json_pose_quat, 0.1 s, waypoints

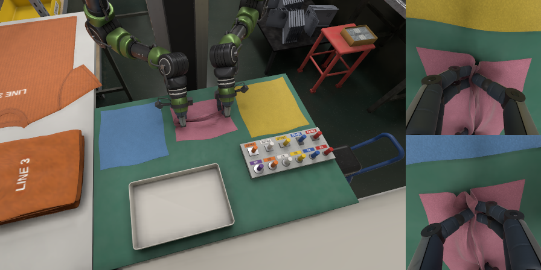R 325 -79 15, -1 0 -100, -100 5 1, 0, tips 0 -7 141, 12 8 144, -12 10 144. L 322 91 15, 0 0 -100, 100 -1 0, 0, tips 0 6 140, 12 -10 144, -12 -8 144. Base. Camera 758 -100 707, -45 11 -89, 23 97 0
{"right": {"position": [0.325, -0.079, 0.015], "rotation": [0.002, 0.690, -0.724, -0.002], "gripper": 0.000, "thumb": [0.000, -0.007, 0.141], "index": [0.012, 0.008, 0.144], "middle": [-0.012, 0.010, 0.144]}, "left": {"position": [0.322, 0.091, 0.015], "rotation": [0.000, -0.711, -0.703, 0.000], "gripper": 0.000, "thumb": [0.000, 0.006, 0.140], "index": [0.012, -0.010, 0.144], "middle": [-0.012, -0.008, 0.144]}, "base": [0.000, 0.000, 0.000]}

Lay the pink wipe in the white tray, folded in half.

{"right": {"position": [0.325, -0.080, 0.013], "rotation": [0.004, 0.688, -0.725, -0.003], "gripper": 0.001, "thumb": [0.000, -0.013, 0.143], "index": [0.012, 0.016, 0.146], "middle": [-0.012, 0.015, 0.145]}, "left": {"position": [0.322, 0.091, 0.012], "rotation": [0.001, -0.711, -0.703, 0.002], "thumb": [0.000, 0.014, 0.143], "index": [0.012, -0.015, 0.146], "middle": [-0.012, -0.016, 0.146]}}
